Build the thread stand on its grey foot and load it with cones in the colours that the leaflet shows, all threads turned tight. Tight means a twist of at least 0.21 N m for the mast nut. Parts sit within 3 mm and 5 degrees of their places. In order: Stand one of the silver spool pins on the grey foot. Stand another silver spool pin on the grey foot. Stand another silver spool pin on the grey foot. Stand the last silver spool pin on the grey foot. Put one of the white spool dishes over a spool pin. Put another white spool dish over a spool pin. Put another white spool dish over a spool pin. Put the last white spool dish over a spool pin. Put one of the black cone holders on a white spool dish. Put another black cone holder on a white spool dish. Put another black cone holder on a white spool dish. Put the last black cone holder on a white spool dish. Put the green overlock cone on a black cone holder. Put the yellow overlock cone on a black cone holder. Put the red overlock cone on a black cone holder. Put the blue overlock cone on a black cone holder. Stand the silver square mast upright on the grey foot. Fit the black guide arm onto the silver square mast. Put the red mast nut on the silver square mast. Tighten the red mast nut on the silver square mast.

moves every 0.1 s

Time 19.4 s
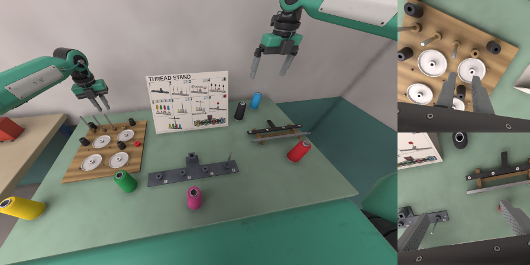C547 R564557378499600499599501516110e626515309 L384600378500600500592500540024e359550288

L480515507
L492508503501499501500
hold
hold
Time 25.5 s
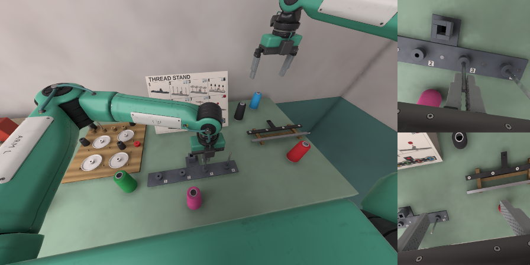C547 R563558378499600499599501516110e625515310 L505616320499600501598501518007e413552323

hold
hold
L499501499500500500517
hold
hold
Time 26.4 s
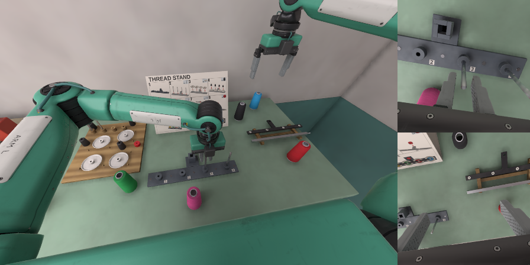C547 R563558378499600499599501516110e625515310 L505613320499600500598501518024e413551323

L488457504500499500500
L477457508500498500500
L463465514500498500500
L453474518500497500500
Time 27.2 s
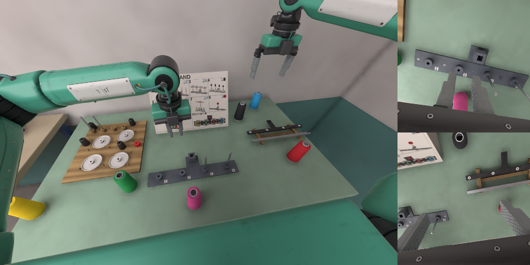C547 R564558378499600499599501516110e626515310 L478591332500600500597500524024e385541310

L445495521500498500500e463502475
L446497521500497500500
L446498521501497500500
L446498522501497501500
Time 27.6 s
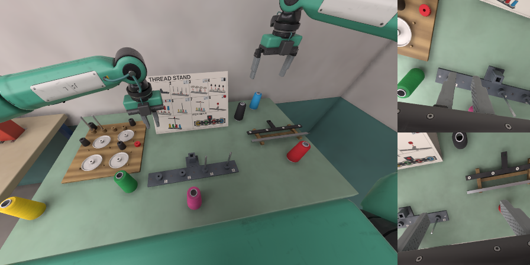C547 R564558378499600499599501516110e626515310 L452589342500600500596500527024e370543299

L446499521500497501500
L446501522500497501500
L447502522500497500500
L446502521e484504482
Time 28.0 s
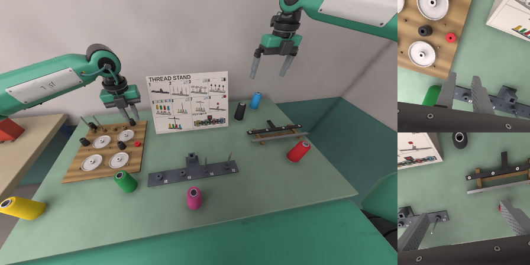C547 R564558378499600499599501516110e626515310 L430590351500600500595500531024e361546290

L446503521501498500500e487501484
L446504521501497501500
L447505521501497501500
L447506521500497500500
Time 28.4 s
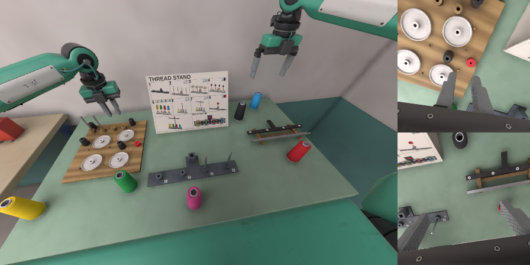C547 R564557378499600499599501516110e626515310 L407591361500600500594500535024e356547283

L447507521500497500500
L447508521501497500500
L448510522501497501500
L449512521
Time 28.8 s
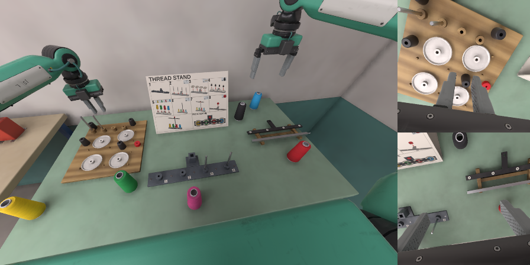C547 R564557378499600499599501516110e626515310 L385595370501600500592500539024e354549282

L450515521500498501500
L458517517501497500500
L470518512
L483514507501499501500
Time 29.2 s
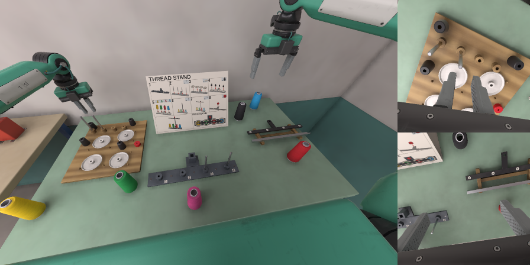C547 R564558378499600499599501516110e626515309 L367602377501600500591499542024e356552284

L494506502
hold
hold
hold
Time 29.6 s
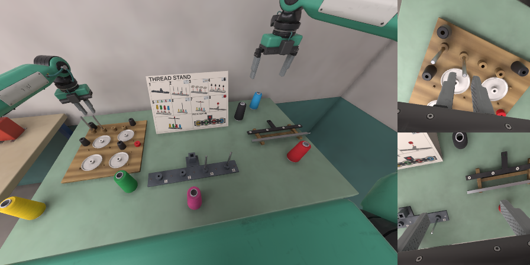C547 R564557378499600499599501516110e626515309 L365604377500600500591500542024e356553284

hold
hold
L502499500
hold
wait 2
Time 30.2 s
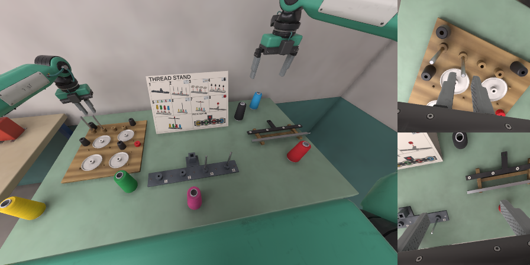C547 R564558378499600499599501516110e626515309 L366604378500600500591500542024e356553284

L500507499
L500515499
L500520498
L500519499
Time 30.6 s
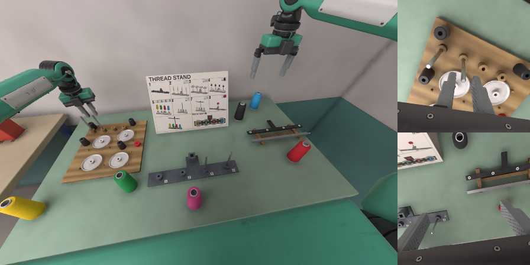C547 R564557378499600499599501516110e626515310 L366609378500600500591500542024e356555284

L501516499
L501512499
hold
L500501499
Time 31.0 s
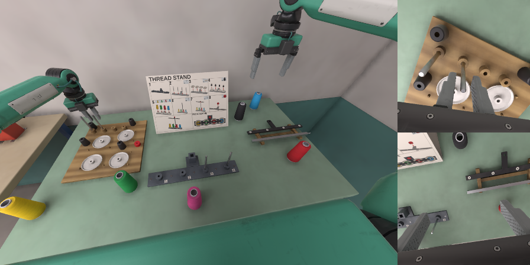C547 R564558378499600499599501516110e626515309 L366615378500600500591500542024e356558284

hold
L500499499500500500476
hold
hold
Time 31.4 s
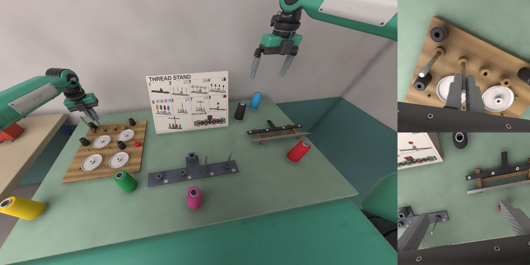C547 R564557378499600499599501516110e626515309 L366615378500600500591500542007e356558284

hold
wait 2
L501487499e502493504
L502476498e502488503
L509470494
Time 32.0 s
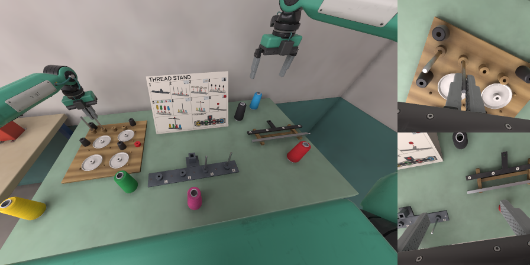C547 R564558378500600499599501516110e626515309 L366611378499600500591500542007e356555284

L519474489500501499500
L531479482500502500500
L541485476499503500500
L546489474500503500500
